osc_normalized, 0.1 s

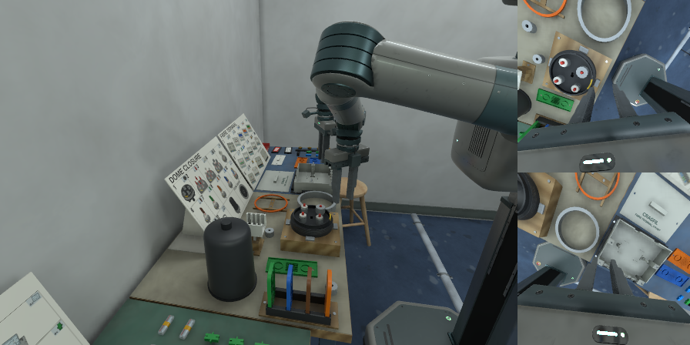R 505 -303 168, 0 0 -100, 34 -94 0, 30. L 439 -9 152, 0 0 -100, -83 -55 0, 43. Base. Camera 522 797 601, 21 -89 -41, -98 -21 -4

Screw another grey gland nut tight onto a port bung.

[0.000, 0.000, 0.000, 0.000, 0.000, 0.000, 0.54, 0.154, 0.023, -0.009, -0.002, -0.003, 0.219, 0.33, 0.000, 0.000, 0.000]
